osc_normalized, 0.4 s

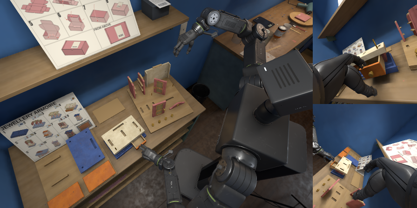R 438 -255 534, 12 18 -98, 55 81 21, 66, tips 12 0 105, 20 79 105, 6 79 105, -8 34 56, -18 33 50. L 436 160 82, 51 -24 -82, -86 -6 -51, 66, tips 13 0 105, 20 -78 105, 5 -78 105, -8 -34 55, -18 -32 50. Base. Camera 287 390 1069, 21 -49 -85, -89 -45 4

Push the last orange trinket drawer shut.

[0.000, 0.000, 0.000, 0.000, 0.000, 0.000, -0.63, 0.000, 0.000, 0.000, 0.000, 0.000, 0.000, 0.000, 0.000, 0.000, 0.000, 0.000, 0.000, 0.000, 0.000, 0.000, -0.083, -0.013, -0.158, -0.142, -0.138, 0.130, -0.63, 0.000, 0.000, 0.000, 0.000, 0.000, 0.000, 0.000, 0.000, 0.000, 0.000, 0.000, 0.000, 0.000, 0.000, 0.000, 0.000, 0.000, 0.000]
